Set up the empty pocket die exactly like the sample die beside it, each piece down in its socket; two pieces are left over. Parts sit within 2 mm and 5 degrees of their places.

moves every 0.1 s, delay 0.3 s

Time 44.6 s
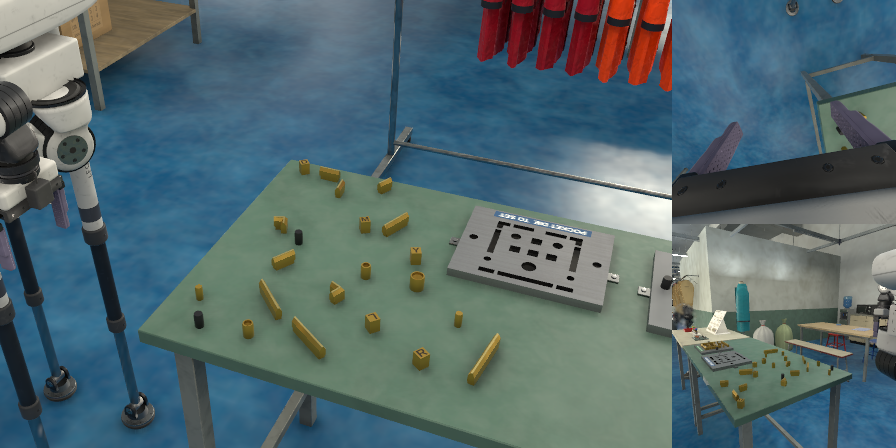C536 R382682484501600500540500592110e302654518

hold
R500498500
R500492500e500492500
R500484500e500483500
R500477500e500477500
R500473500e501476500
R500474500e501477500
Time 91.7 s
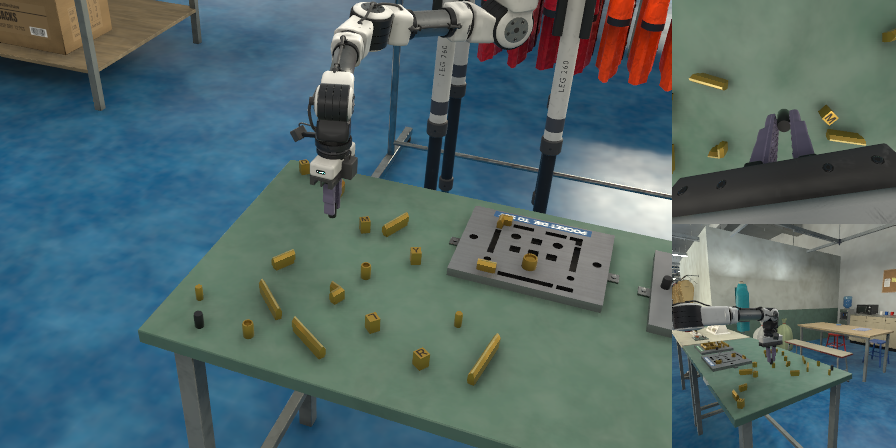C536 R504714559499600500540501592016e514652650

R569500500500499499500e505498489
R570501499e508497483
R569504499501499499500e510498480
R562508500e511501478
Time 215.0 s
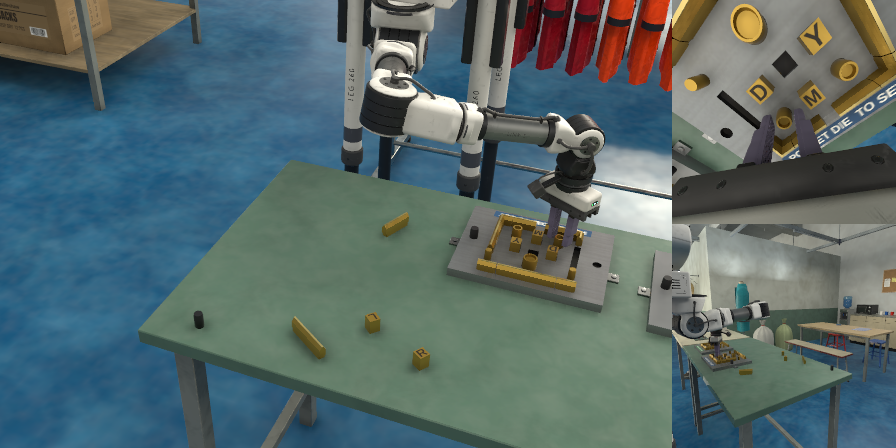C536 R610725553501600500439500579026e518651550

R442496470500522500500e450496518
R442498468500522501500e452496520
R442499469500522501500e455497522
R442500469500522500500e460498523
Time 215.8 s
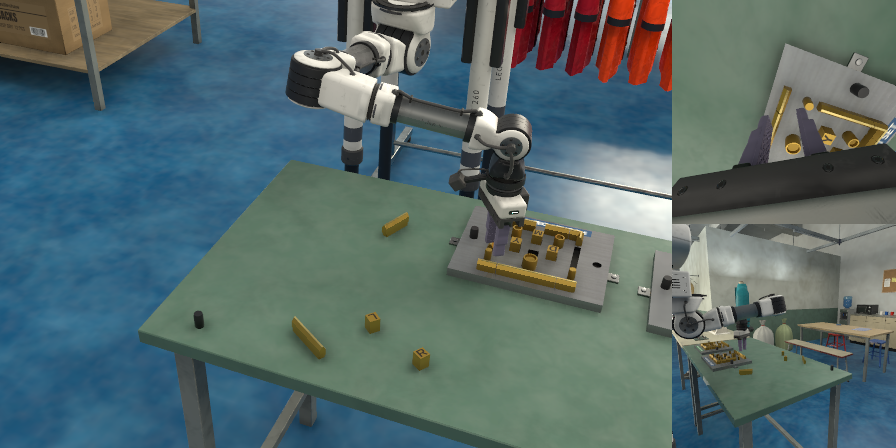C536 R567717530501600500490500600032e481646565

R442500468500522500500e480500518
R442500469500522501500e484501515
R442500469500522501500e488504511
R442500468499522500500e491504508
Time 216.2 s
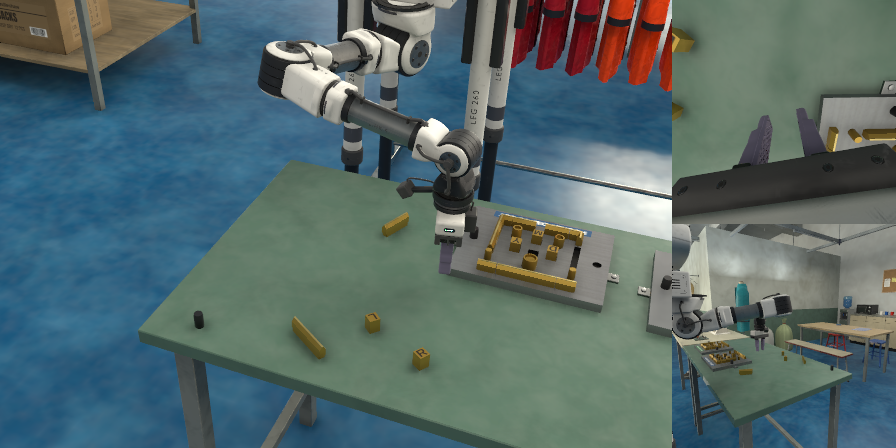C536 R542717516501600500524500597032e471646573

R441500468499523500500e493503507
R442500469500522501500e498503502
R445502470500521501500e501506498
R450505473499519501500e503509494
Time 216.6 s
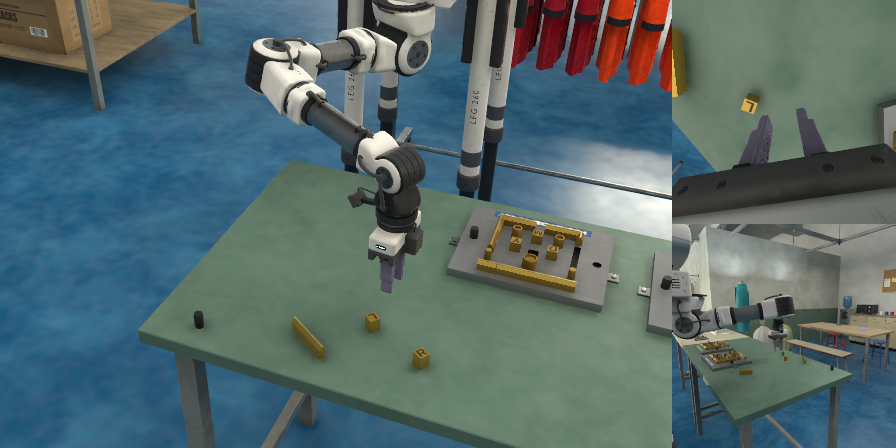C536 R517717502501600500554500584032e466647577

R459509478499516501500e504509494
R469512482499512501500e505510493
R482514488499507500500e504509494
R492514494500504500500
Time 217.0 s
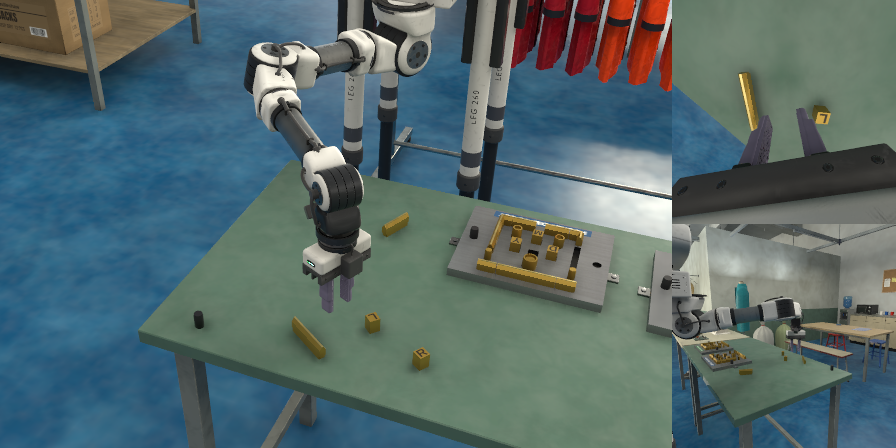C536 R495719490500600500577500564032e467651576

R497508498
hold
hold
R501500500
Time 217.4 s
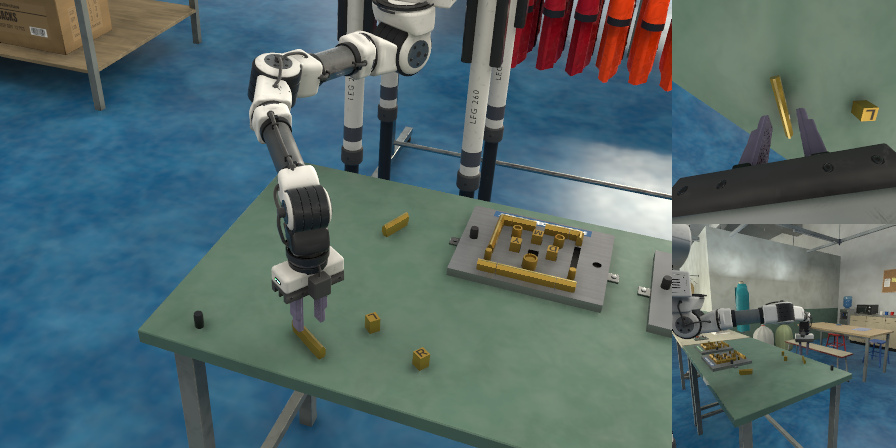C536 R488724486500600500583499556032e469654574

hold
hold
hold
R501500500
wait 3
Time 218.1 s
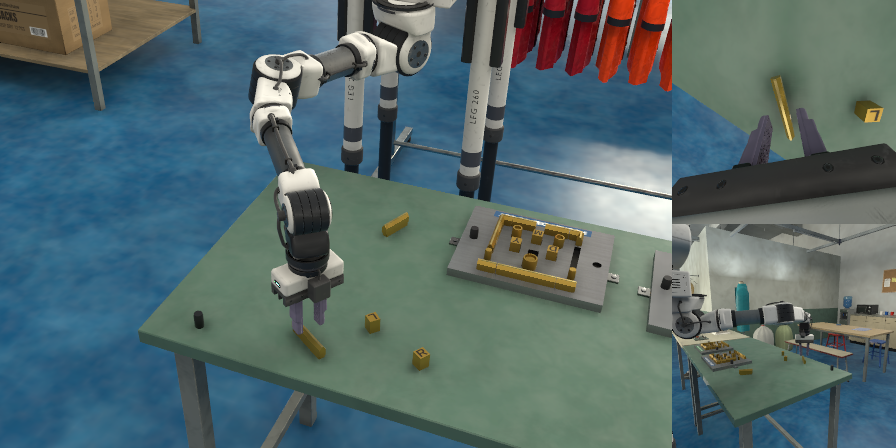C536 R488725486500600500583500556032e469654574

R500504500
R500508500
R500513500
R500514500
R500513500
R500510500500499500468
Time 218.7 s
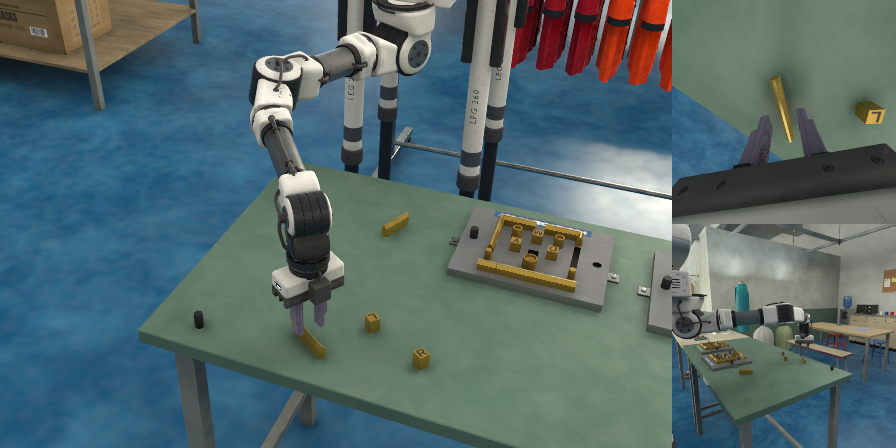C536 R488727486500600500583500556032e469656574

R500506500
hold
R500501500
hold
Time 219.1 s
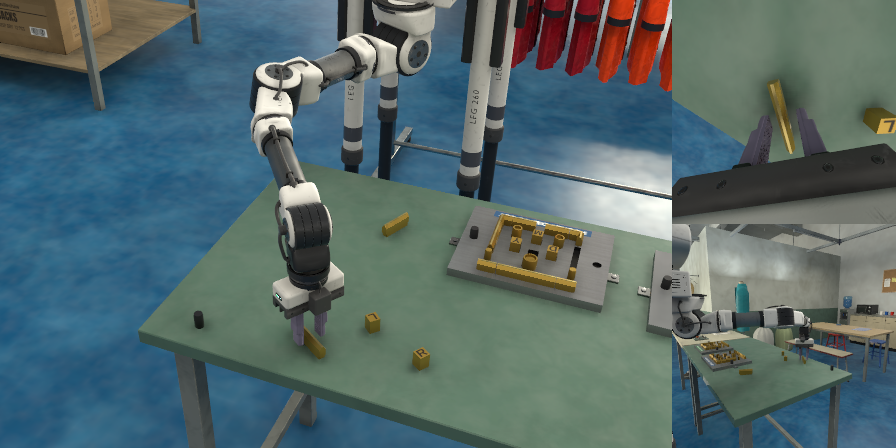C536 R488732486500600500583500556031e469658573

hold
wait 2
R500494500
R501485501
R505473502500502500500e499482503
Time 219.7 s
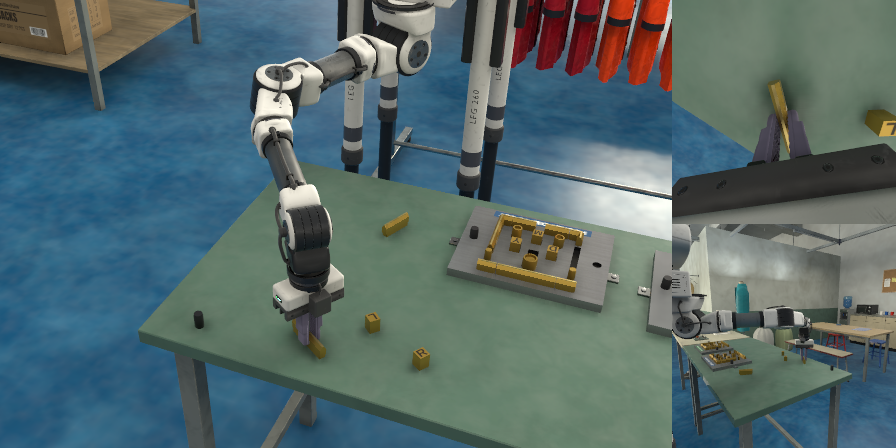C536 R488732486500600500583500557012e469659573

R512465505500503500500
R529466512500506500500
R545472519500510500500
R555483524500512500500e501480503
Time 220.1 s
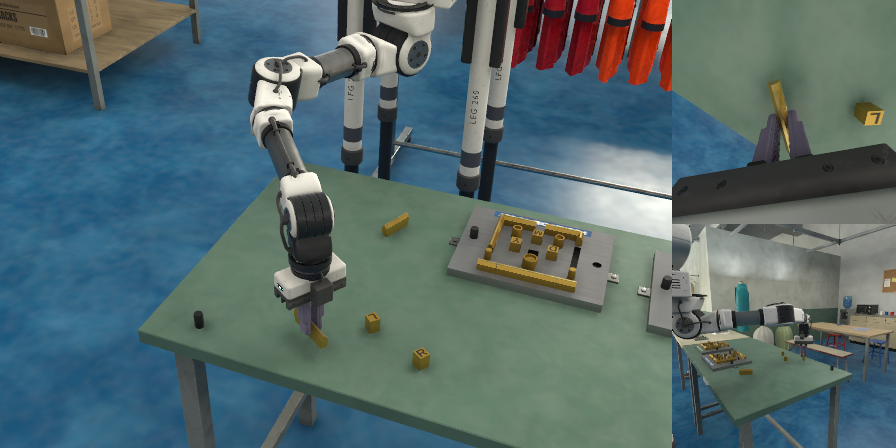C536 R490723487500600500584500555012e468653574

R559492526500513500500e505484498
R561498526501513500500e508489495
R561500526501513499500e511492491
R560500526500513499500e514492489
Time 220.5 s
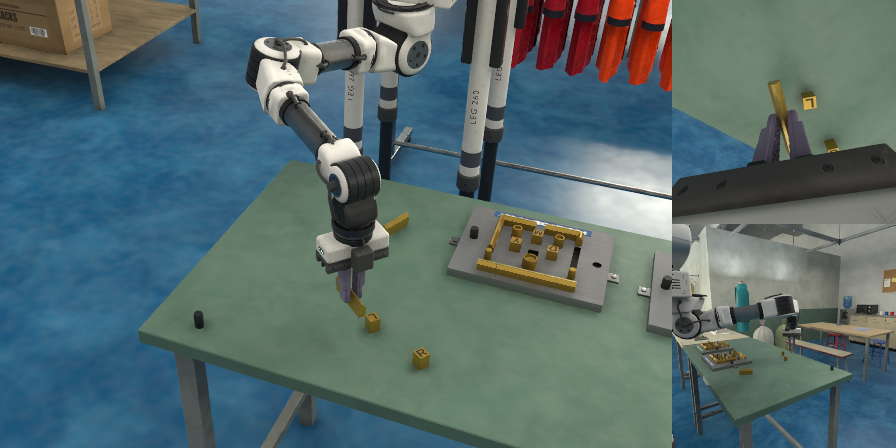C536 R512715496500600500592501540012e468645576

R561500526500513500500e517492487
R561499526500513500500e521494484
R561499525500513500500e523494483
R560500525501513499500e527494482
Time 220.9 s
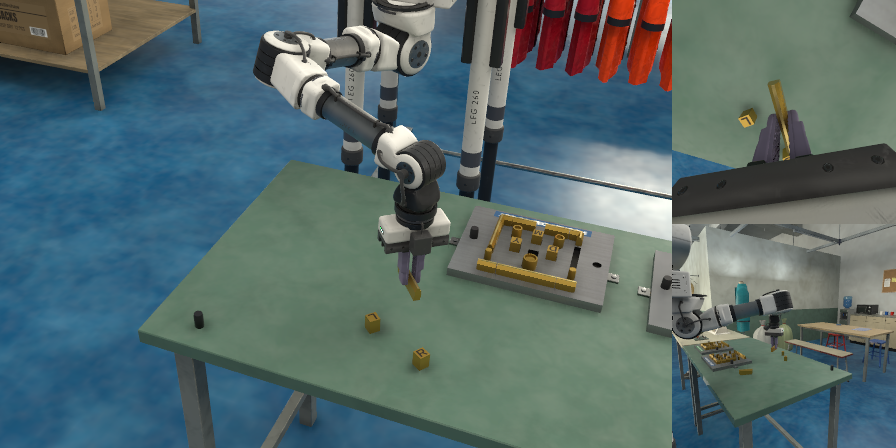C536 R538715508500600500598500522012e474641571

R560499525501513499500e531494481
R560499526500513500500e534495481
R560499526500513500500e538495481
R560500525500513500500e542497481
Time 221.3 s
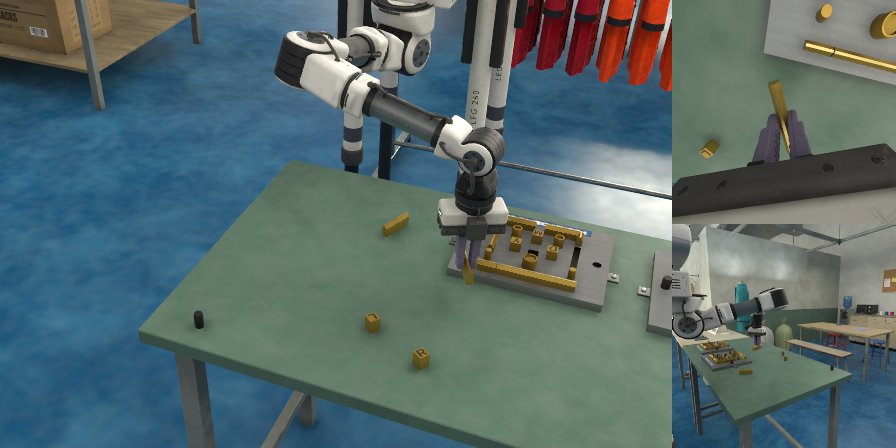C536 R563715519500600501600500502012e486638564

R560500525500513500500e543497483
R560500525500513499500e547498485
R559501525500513499500e548501487
R554505523500512500500e546502490
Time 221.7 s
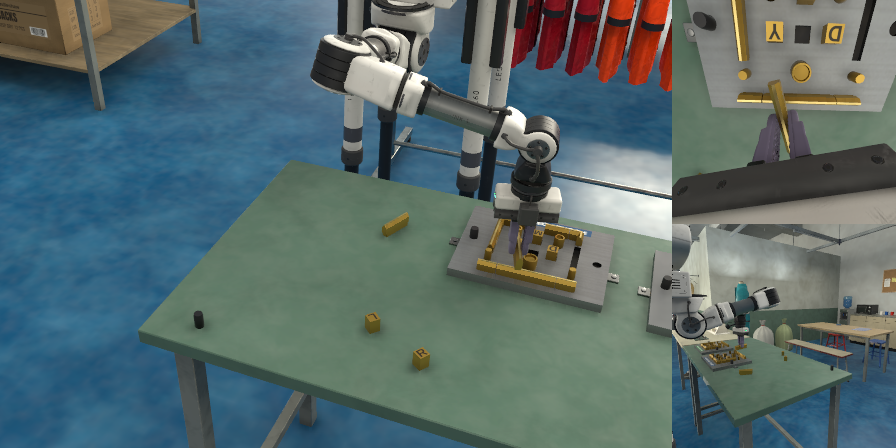C536 R589715530500600501599500483012e504637556

R546512519499510500500
R530519512499506499500
R514523506500503499500
R503519501
